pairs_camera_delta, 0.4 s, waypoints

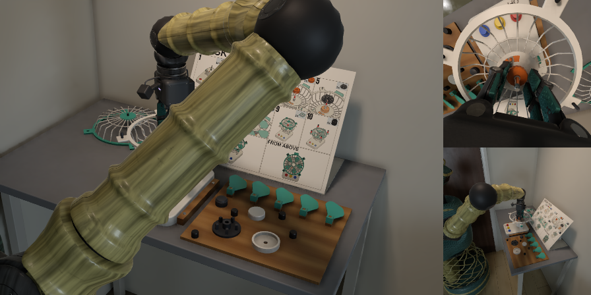R -114 -30 1248, -4 87 49, -43 -45 78, 39. Camera 1543, 4 -87 -49

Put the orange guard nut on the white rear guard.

position x=+1 y=+0 z=-1 rotation rx=-2.2 ry=+47.2 rz=+25.8 grip=-10
